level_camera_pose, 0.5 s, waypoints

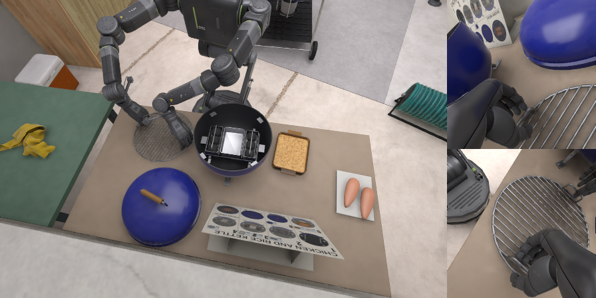R -465 928 666, -34 92 18, 88 38 -29, 24, tips 15 28 124, 21 67 125, 4 66 125, -12 67 121, -28 70 110. L -233 929 512, 0 100 0, -62 0 79, 24, tips 15 -27 124, 21 -66 125, 4 -66 125, -12 -67 121, -27 -69 109. Base. Camera 973, -3 89 45, 100 3 0
R384732416466592518588538471024t500500500i500500500m500500500r500500500l500500500 L442732378500600500438500579024t500500500i500500500m500500500r500500500l500500500 B500500500

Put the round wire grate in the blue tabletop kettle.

R384735416466592518588538471022t500502500i500498500m500498500r500498500l500497500 L442735378500600500438500579022t500498500i500502500m500502500r500502500l500502500
